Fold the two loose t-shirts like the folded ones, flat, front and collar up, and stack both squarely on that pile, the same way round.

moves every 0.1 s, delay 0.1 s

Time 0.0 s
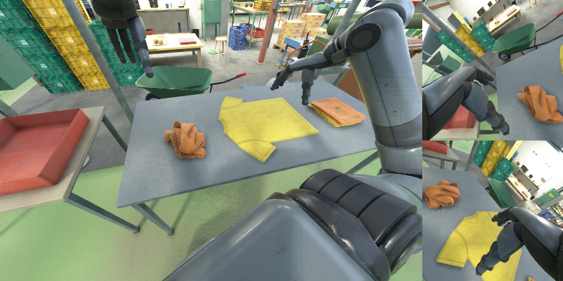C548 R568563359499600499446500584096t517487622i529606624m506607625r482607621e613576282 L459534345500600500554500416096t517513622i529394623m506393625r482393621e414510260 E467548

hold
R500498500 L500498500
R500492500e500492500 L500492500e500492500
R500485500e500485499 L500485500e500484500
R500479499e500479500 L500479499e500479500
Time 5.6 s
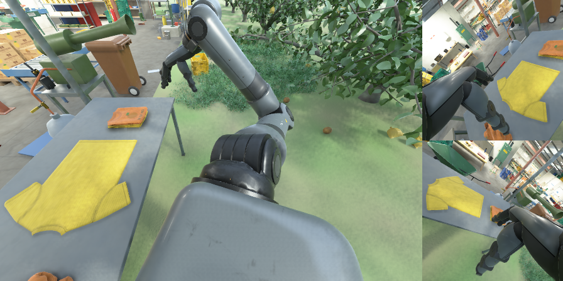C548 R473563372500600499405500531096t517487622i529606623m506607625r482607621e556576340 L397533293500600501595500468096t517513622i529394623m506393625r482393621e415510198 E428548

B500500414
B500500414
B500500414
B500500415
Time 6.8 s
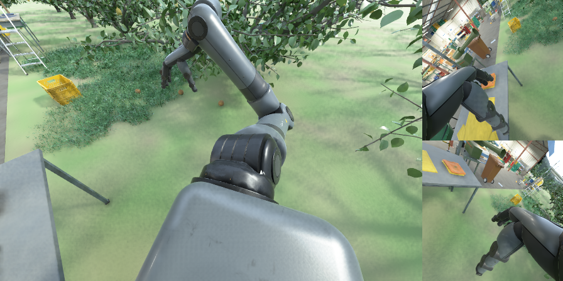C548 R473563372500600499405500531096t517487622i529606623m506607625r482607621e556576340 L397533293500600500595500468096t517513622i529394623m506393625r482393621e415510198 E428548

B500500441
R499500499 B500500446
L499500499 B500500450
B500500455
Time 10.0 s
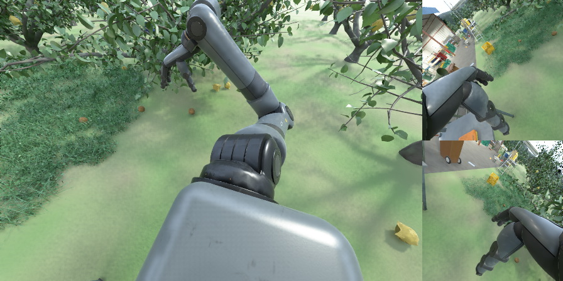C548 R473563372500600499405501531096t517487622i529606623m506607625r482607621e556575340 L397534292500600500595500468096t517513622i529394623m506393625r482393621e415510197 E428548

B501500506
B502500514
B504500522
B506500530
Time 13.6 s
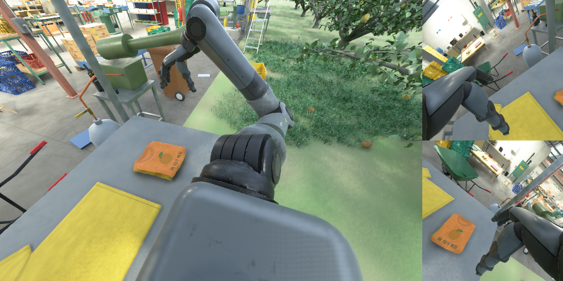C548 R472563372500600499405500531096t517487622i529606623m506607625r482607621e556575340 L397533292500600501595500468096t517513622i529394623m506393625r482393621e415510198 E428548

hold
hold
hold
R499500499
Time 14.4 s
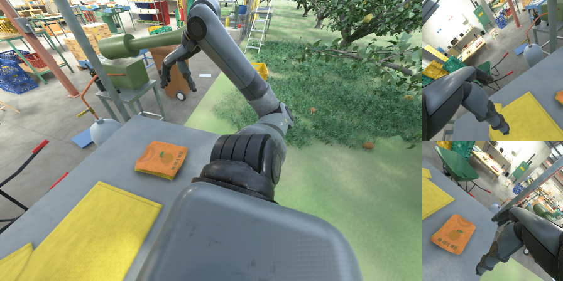C548 R472563372500600499405500531096t517487622i529606623m506607625r482607621e555576340 L397533293500600501595500468096t517513622i529394623m506393625r482393621e415510198 E428548

E529504
E559508
E592513
E620516
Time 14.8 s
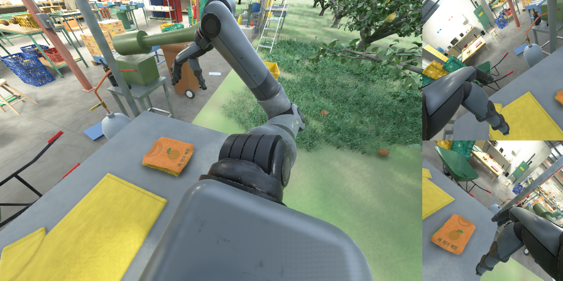C549 R487562374500600499409500541096t517487622i529606623m506607625r482607621e567575334 L404533303500600501591500458096t517513622i529394623m506393625r482393621e412510207 E434549

E640519
E649521
E647521
E633519
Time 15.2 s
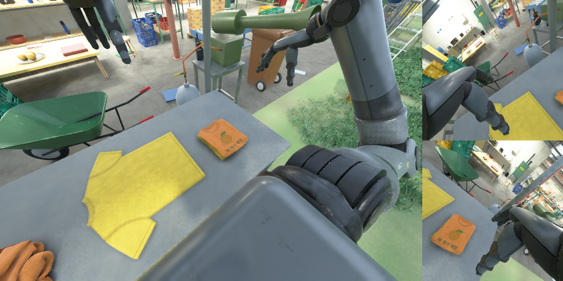C553 R567561361499600499444500583096t517487622i529606623m506607625r482607621e612574285 L458532345500600500555500416096t517513622i529394623m506393625r482393621e413508260 E466553

E610515
E579511
hold
hold
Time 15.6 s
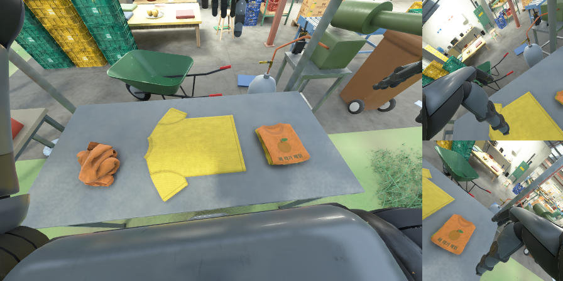C558 R622560313499600500493500600096t517487622i529606623m506607625r482607621e624572224 L520530353501600500506500400096t517513622i529394623m506393625r482393621e439507301 E496557

hold
hold
hold
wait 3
L502501499499500499500
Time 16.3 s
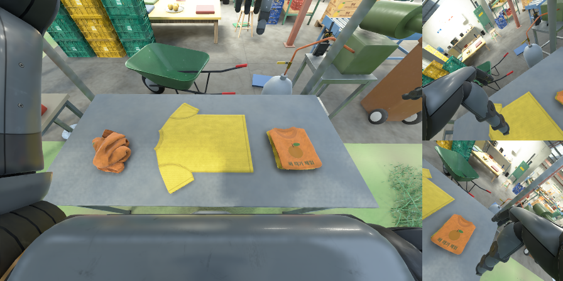C558 R627559304499600500500500600096t517487622i529606623m506607625r482607621e623572216 L529530352501600500499500400096t517513622i529394623m506393625r482393621e444507305 E500558

L505504498498500496500
L510508496497501492500
L515511493495501487500e493509504
L519514490492501483500e492513506
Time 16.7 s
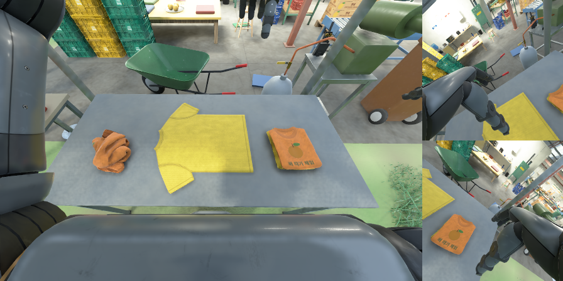C558 R627559304499600500500500600096t517487622i529606623m506607625r482607621e623572216 L532532350509599496498496400096t517513622i529394623m506393625r482393621e444509306 E500558

L523514486489500480500e491516507
L527512482485499476500e490519507
L529509479482497472500e488523508
L529504476478495469500e485528508
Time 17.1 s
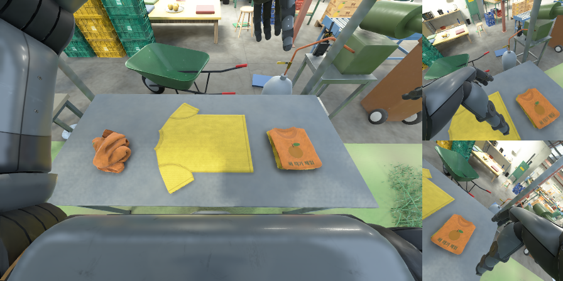C558 R627559304499600500500500600096t517487622i529606623m506607625r482607621e623572216 L544538343541589478495478402096t517513622i529394623m506393625r482393621e440515309 E500558

L527497473473493466500e485529507
L523489473467491464500e482532505
L518480476461490463500e481536504
L511473482456488462500e480538502
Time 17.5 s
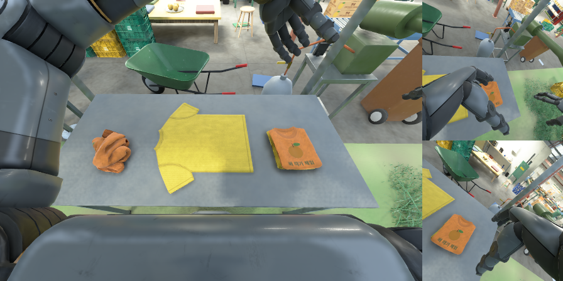C558 R627559304499600500500500600096t517487622i529606623m506607625r482607621e623572216 L557533330579542456485443419096t517513622i529394623m506393625r482393621e434527312 E500558

L502466491450486462500e478539499
L491463502445485463500e479542497
L480465515440485463500e478543493
L469472528436485464500
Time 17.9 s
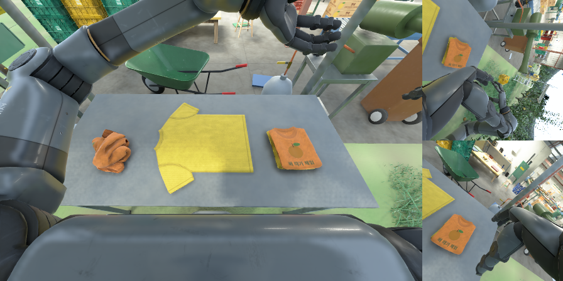C558 R627559304499600500500500600096t517487622i529606623m506607625r482607621e623572216 L556515329589462475456415472096t517513622i529394623m506393625r482393621e425543312 E500558

L459483540433486465500
L451498547431487464500
L446515551430487464500
L443534551429487465500
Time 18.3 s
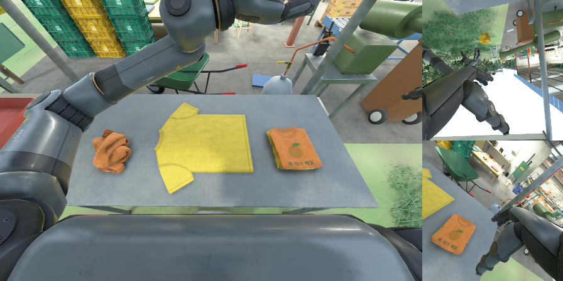C558 R627559304499600500500500600096t517487622i529606623m506607625r482607621e623572216 L537510350555435552417455533096t517513622i529394623m506393625r482393621e416562306 E500558

L443552545430487465500
L444567535432486466500
L447579523434484467500
L451586508436482469500e485530467
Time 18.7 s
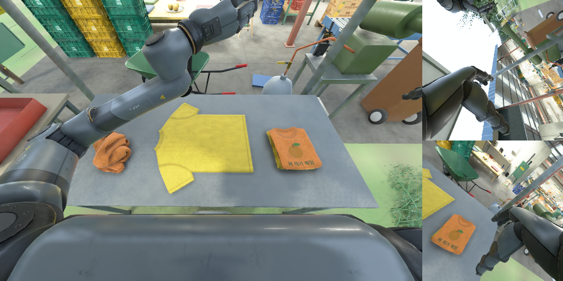C558 R627559304499600500500500600096t517487622i529606623m506607625r482607621e623572216 L511537370520501598409536518096t517513622i529394623m506393625r482393621e406577294 E500558

L455587494440481472500e485523467
L459582483445479476500e486519468
L462572475452477481500e488514471
L463559471460476486500e489509475
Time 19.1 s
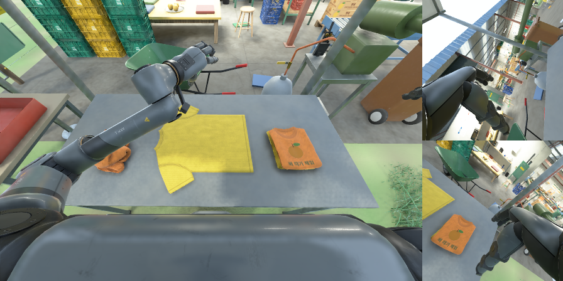C558 R627559304499600500500500600096t517487622i529606623m506607625r482607621e624572216 L492576365511573568434556450096t517513622i529394623m506393625r482393621e400588280 E500558

L464547470467476491500e490506478
L466537470472477494500e492504482
L468529472476479497500e493501485
L471523474480481499500e493500487
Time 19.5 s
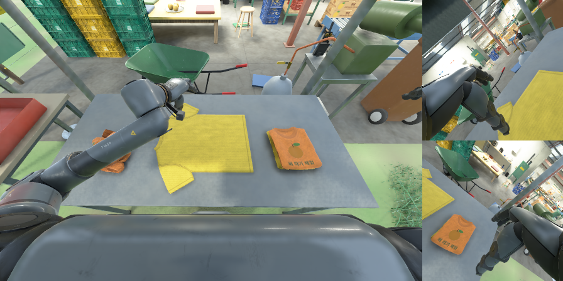C558 R627559304499600500500500600096t517487622i529606623m506607625r482607621e623572216 L476596351506595529466530411096t517513622i529394623m506393625r482393621e395592269 E500558

L474519476484482500500e494500489
L478515478487484501500e495500491
L481511481489487501500e496499493
L485508485492490501500
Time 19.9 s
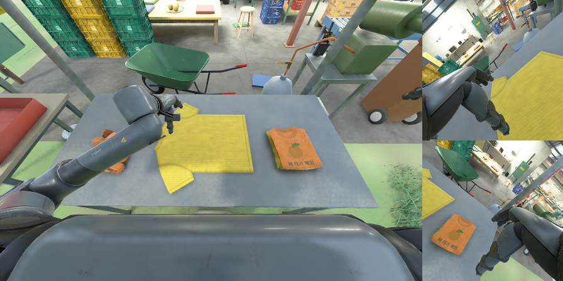C558 R627559304499600500500500600096t517487622i529606623m506607625r482607621e623572216 L465604340502600508490508401096t517513622i529394623m506393625r482393621e393592263 E500558

L489506489494493501500
L494503492496496501500
L497501496498498501500
hold
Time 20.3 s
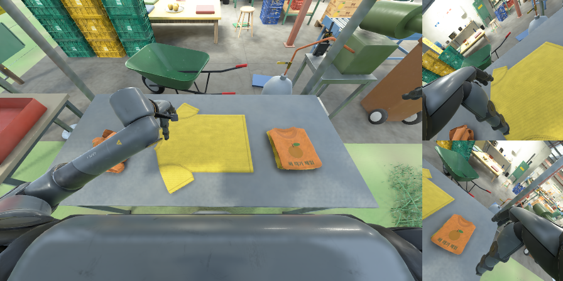C558 R627559304499600500500500600096t517487622i529606623m506607625r482607621e624572216 L461606335500600500499500400096t517513622i529394623m506393625r482393621e392592261 E500558

hold
R496508509t500502501i500498501m500497500r500497500 L500503498t500498501i500502501m500503500r500503500e504507496
R492516518t500508502i499492501m500492500r501492500 L500507495t500492502i499508501m500508500r501508500e509515490
R489520523t500511501i499489501m500488500r501488500 L500509494t500489501i499511501m500512500r501512500e513520486
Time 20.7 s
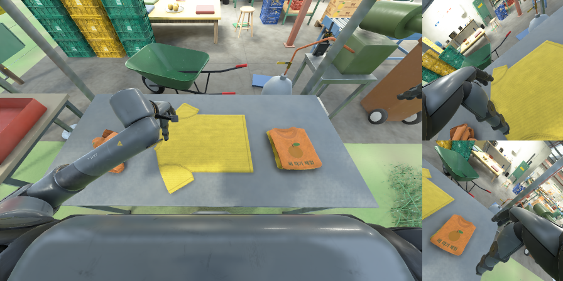C558 R626562307499600500500500600096t517488622i529605624m506606625r482605621e624572216 L461607334500600500499500400096t517512622i529395624m506394625r482395621e392593261 E500558

R488522524t500510501i499489500m500488500r501489500 L500509494t500490501i499511500m500512500r501512500e515522484
R487523524t500512500i499489500m500488500r501488500 L500510492t500488500i499511500m500512500r501512500e517522482
R486523523t500512500i499488500m500488500r501488500 L500511491t500488500i499512500m500512500r501512500e518522481
R484524523t500512500i499488500m500488500r501488500 L500511491t500488500i499512500m500512500r501512500e519520480
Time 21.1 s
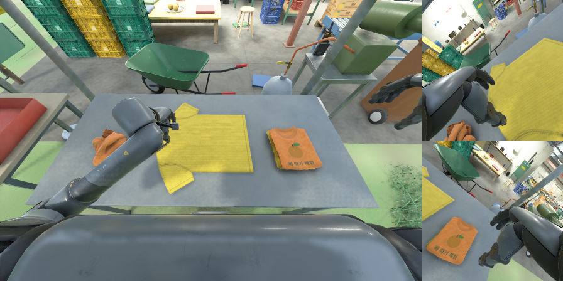C558 R621572317499600499500501600071t517502624i527590625m506591625r484590621e624571218 L461612331500600500499500400071t517498624i528410625m506410625r484410621e399602253 E500558

R482525524t500512500i499488500m500488500r501488500 L500511491t500488500i499512500m500512500r501512500e519518479
R481526523t500511500i499489500m500488500r501488500 L500511491t500490500i500505500m500505500r500505500e520516477
R480527522t500510500i500495500m500495500r500495500 L500512490t500497500i500505500m500505500r500505500e520515476
R479527520t500502500i500496500m500495500r500496500 L500512489t500498500i500503500m500504500r500503500e520513475
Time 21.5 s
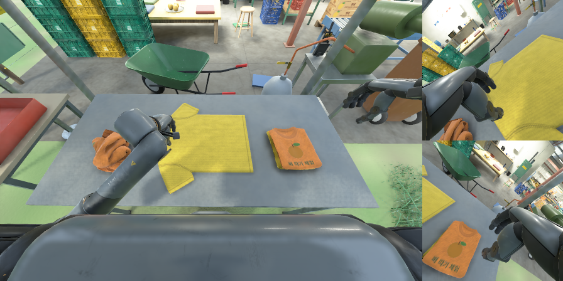C558 R613583328499600499500501600043t517516624i526575625m506576625r485575621e626569221 L461617327500600500499500400046t517484624i526422625m506421625r485422621e407611244 E500558

R477527518501500499500t500502500i500498500r500498500 L500512489t500501500i500501500m500501500e520511474
R475527517t500502500i500497500m500498500 L500512489t500490498i500506499m500503499e519509473
R475527515t501515497i499491498m500496499 L500513488t500498500i500501500m500501500e518507473
R474527512t500502500i500498500m500499500 L500513488t500493499i500505499m500503499e518505473
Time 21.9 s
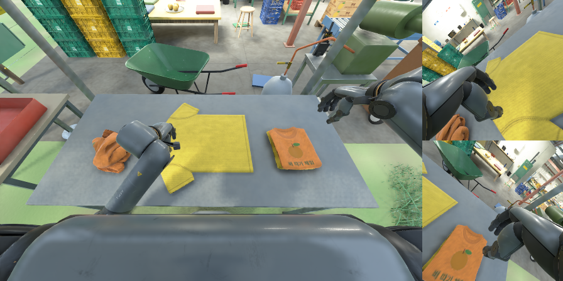C558 R603595336500600499500501600036t517520624i526572625m506573625r485573621e627566226 L461622322500600500499500400038t517480623i526426624m506424624r485424621e416615233 E500558

R473526509i500502500 L500513488t500502501i500498501m500500501e517503473
R472526506m500502500 L500513487i500498500e516500473
R471525504m500501500e499508512 L500512487e515498473
R469525501e498513512 L500512487i500499500e513497474
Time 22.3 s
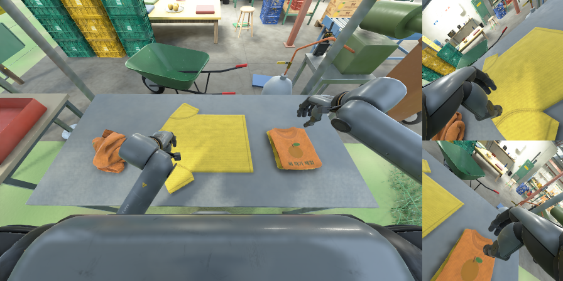C558 R591607339501600499500501600034t517522624i526572624m506572624r485573621e628564232 L461628317500600500499500400039t517480624i526426625m506425625r485425621e423617221 E500558

R466524499501500501500 L500513487t500501500e510495475
R462523496 L500512487e507494477
R460522494 L500512487e503492478
R459522492 L500512487e500491480
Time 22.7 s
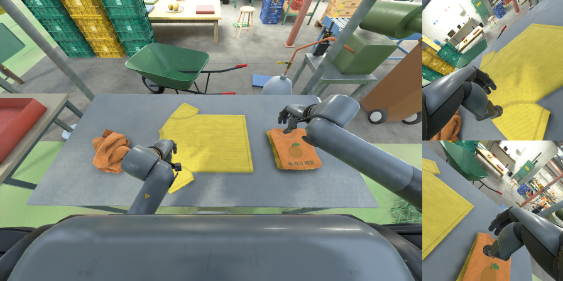C558 R573619338500600500500500600035t517521624i526573624m506572624r485573621e626573239 L461634310500600500499500400040t517482624i526425625m506425625r485425621e428614207 E500558

R459521491 L499512487e499491481
R462520490 L500511487e498491482
R465520489 L500510488
R470520488 L500510488
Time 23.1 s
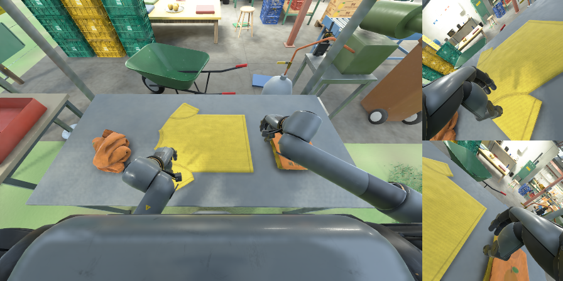C558 R558627334500600500500500600035t517521624i526573624m506572624r485573621e622582244 L461638305500600500499500400040t517482624i526425625m506425625r485425621e428611201 E500558

R475520487 L500510487
R480520486 L500509488
R484520484 L500509488
R487519480 L500509489
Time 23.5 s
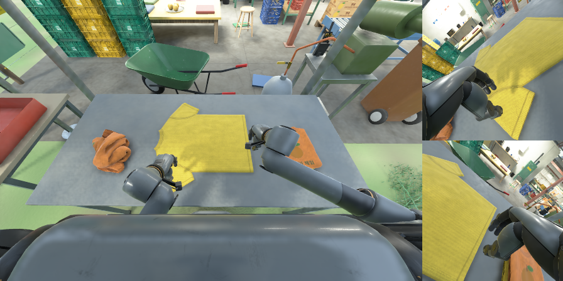C558 R548635328500600500500500600035t517521624i526573624m506572624r485573621e617591245 L461642300500600500500500400040t517482624i526425625m506425625r485425621e427606194 E500558

R489518477 L501508489
R490517475 L500507489
R492516475500501500500 L500507490
R494515475 L500506491
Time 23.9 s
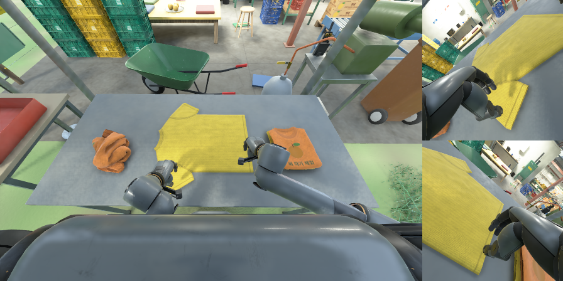C558 R543643318500600500500500600035t517521624i526573624m506572624r485573621e615594238 L461646295500600500500500400040t517482624i526425625m506425625r485425621e427602189 E500558

R496514478 L500505493
R498508487 L500503495
R499502496
hold
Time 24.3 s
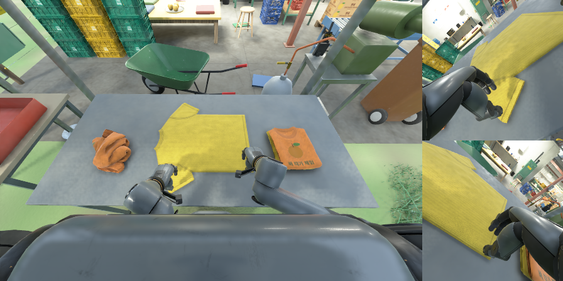C558 R541648311500600500501500600035t517521624i526573624m506572624r485573621e614595232 L461648293500600500500500400040t517482624i526425625m506425625r485425621e427599186 E500558

hold
R501503502 L503503501
R503507503 L506506502
R503509504 L507508503
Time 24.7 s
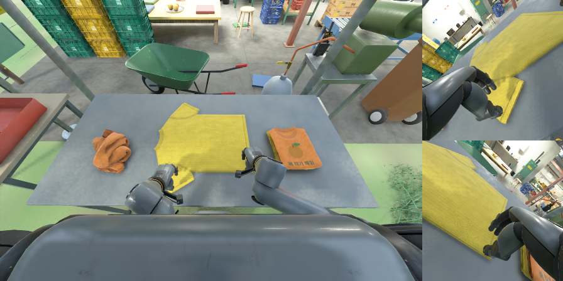C558 R541648311500600500501500600035t517521624i526573624m506572624r485573621e614595232 L462648293500600500500500400040t517482624i526425625m506425625r485425621e427599186 E500558

R502510504e502499502 L507509503
R502510503 L505510502
R501510502 L503511501
R500510501 L502511500
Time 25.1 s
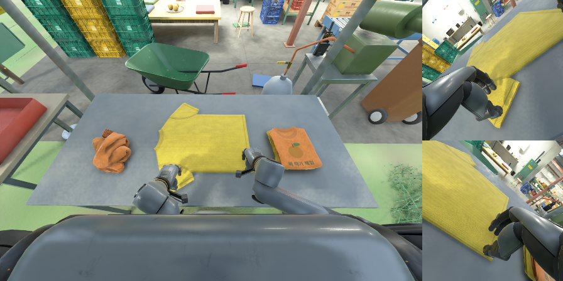C558 R542653312500600500501500600035t517521624i526573624m506572624r485573621e614595232 L464653294500600500500500400040t517482624i526425625m506425625r485425621e429601187 E500558

R500510500 L500510500
R500510500 L499510500
R500508500 L500508500
R500504500 L500505500
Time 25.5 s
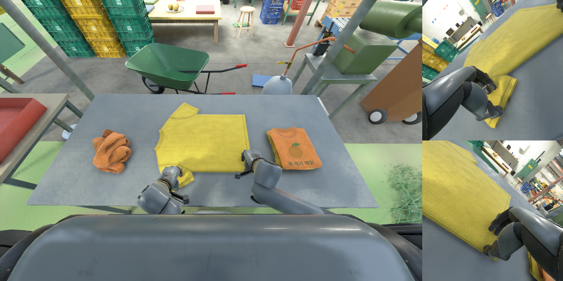C558 R542657312500600500501500600035t517521624i526573624m506572624r485573621e613597232 L465657294500600500500500400040t517482624i526425625m506425625r485425621e429601187 E500558

hold
hold
R500502500 L500502500m500500499
R500503500 L500503500
R500502500
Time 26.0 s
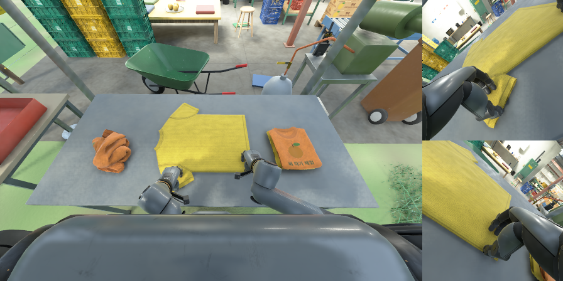C558 R542658312500600500501500600035t517521624i526573624m506572624r485573621e612597232 L465658294500600500500500400040t517482624i526425625m506425625r485425621e430602188 E500558

R500501500
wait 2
R500501501t500506500i500496500m500495500r500495500 L500502501t500495500i500505500m500504501r500505500
R500501502 L500501502
R500501503i500496500r500495500 L500501503t500495500i500505500m500504500r500505500
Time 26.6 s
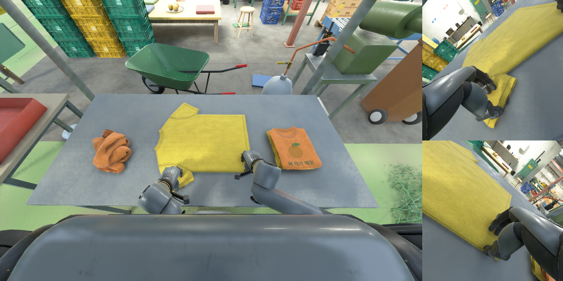C558 R542659313500600500501500600033t517522624i526572624m506572624r485572621e612597232 L465658294500600500500500400039t517482624i526426625m506426624r485425621e430602188 E500558

R500501503t500505500i500496500m500495500r500494500 L500501504t500495500i499505500m500506500r500505500
R500501503t500504500i500496500m500495500r500495500 L500502503t500495500i500505500r500505500
R500501503t500504500i500496500m500495500r500494500 L500502503t500495500i500505500m500505500r500505500
R500501503t500505500i500496500m500495500r501494500 L500501503t500495500i499506500m500505500r500505500
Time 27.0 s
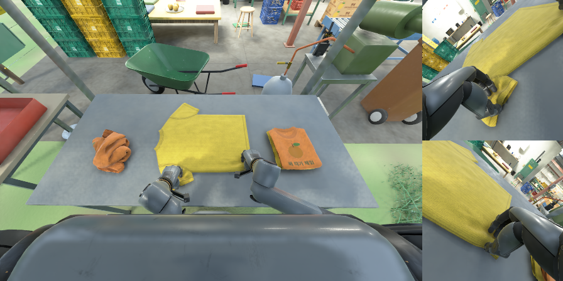C558 R542659314500600500501500600021t517529624i525567624m506565625r486565621e612598233 L465658296500600500500500400027t516476624i525432625m506432625r486432621e430603189 E500558

R500501504t500505500i500496500m500495500r501494500 L499502503t500495500i499506500m500505500r500505500
Rt500505500i500496500m500495500r501494500 L500502503t500494500i499506500m500505500r500505500
R501501503t500505500i500496500m500495500r501494500 L500502503t500494500i499506500m500505500r500506500
R501501503t500505500i500496500m500495500r501494500 L500502503t501494500i499506500m500505500r500506500
